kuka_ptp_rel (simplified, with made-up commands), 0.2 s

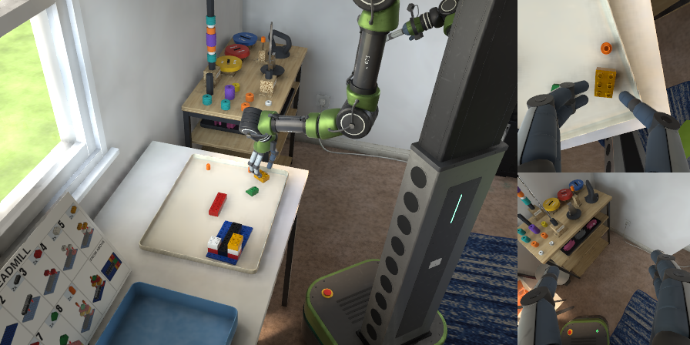R joints 25 -10 126 55 -92 62, 512 -273 362, 72 1 -69, 1 -100 0, 126, tips 0 -75 146, 12 74 147, -12 74 147. L joints 40 -7 84 36 -91 66, 345 362 52, -1 3 -100, 33 -94 -3, 43, tips 0 31 145, 12 -29 146, -12 -30 147. Torso joints 829. Base. Camera -880 1024 1166, 69 -36 -63, -44 -90 4

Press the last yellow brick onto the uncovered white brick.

L: PTP_REL {A1 -0.05, A2 0.67, A3 -2.72, A4 0.02, A5 1.70, A6 -1.17}
